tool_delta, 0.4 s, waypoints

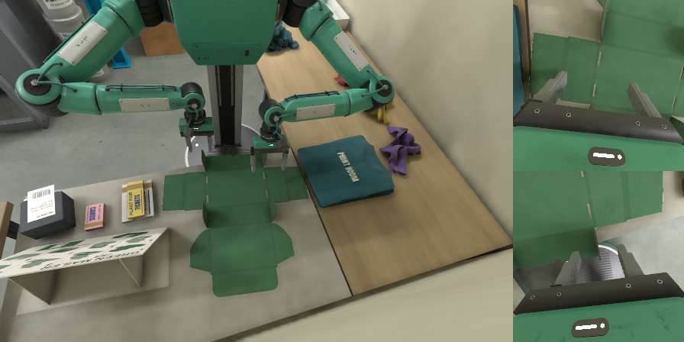R -151 751 543, 3 98 -20, -99 0 -12, 60. L 102 752 470, 5 92 -40, -99 0 -13, 99. Base. Camera 863, 7 85 51, 100 -8 0

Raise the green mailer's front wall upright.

R500499501500500500500 L512503522500511500511 B500500500
